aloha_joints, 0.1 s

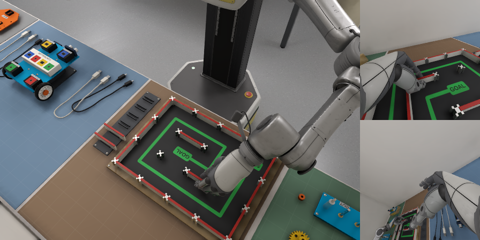R joints 33 50 14 106 -93 68 -109, 597 -245 343, 15 97 -19, 98 -17 -10, 104, tips 9 -10 133, 25 112 135, 7 113 135, -11 113 131. L joints 45 69 -48 73 -77 36 -172, 733 362 30, 11 -47 -88, -99 -3 -11, 1, tips 17 -39 134, 18 -63 135, 7 -48 68, -11 -46 61. Torso joints 595. Base. Camera 995 495 739, -45 -34 -82, -58 82 -2
[0.786, 1.201, -0.831, 1.278, -1.337, 0.623, -3.005, 0.01, 0.017, -0.039, 0.134, 0.018, -0.063, 0.135, 0.007, -0.048, 0.068, -0.011, -0.046, 0.061, 0.580, 0.869, 0.253, 1.847, -1.623, 1.191, -1.899, 1.00, 0.009, -0.010, 0.133, 0.025, 0.112, 0.135, 0.007, 0.113, 0.135, -0.011, 0.113, 0.131, 0.595, 0.000, 0.000, 0.000]

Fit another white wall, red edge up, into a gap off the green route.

[0.786, 1.201, -0.831, 1.278, -1.337, 0.624, -3.005, 0.08, 0.016, -0.034, 0.134, 0.017, -0.067, 0.135, 0.007, -0.047, 0.076, -0.011, -0.044, 0.067, 0.580, 0.870, 0.253, 1.846, -1.623, 1.191, -1.899, 1.00, 0.009, -0.010, 0.133, 0.025, 0.112, 0.135, 0.007, 0.113, 0.135, -0.011, 0.113, 0.131, 0.595, 0.000, 0.000, 0.000]
